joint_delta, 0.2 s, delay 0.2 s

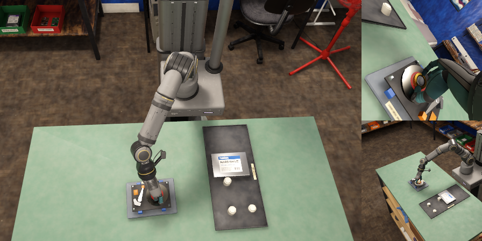R joints 9 35 -18 93 63 38 -86, 565 -128 40, 1 0 -100, 95 31 1, 18, tips 13 18 91, 16 59 92, 5 38 53. Torso joints 520. Base. Camera 899 -91 1190, -50 5 -87, 5 100 3

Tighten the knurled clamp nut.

R498499499503501496503507t499495500i500505500m500500500 B500500500
